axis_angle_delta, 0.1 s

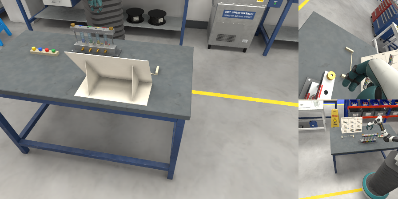R 607 -243 1151, -1 0 -100, 81 58 -1, 33, tips 15 23 124, 24 71 125, 6 70 125, -10 40 66, -21 39 59. Base. Camera 1889 -591 1663, -61 35 -71, 49 87 1

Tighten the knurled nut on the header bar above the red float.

position: 2.4 2.9 -1.1; rotation: 0.00 -0.05 1.00 10.3; thumb: 0.0 0.0 0.0; index: 0.0 0.0 0.0; middle: 0.0 0.1 0.0; ring: 0.0 0.0 0.0; little: 0.0 0.0 0.0
base: 0.0 0.0 0.0
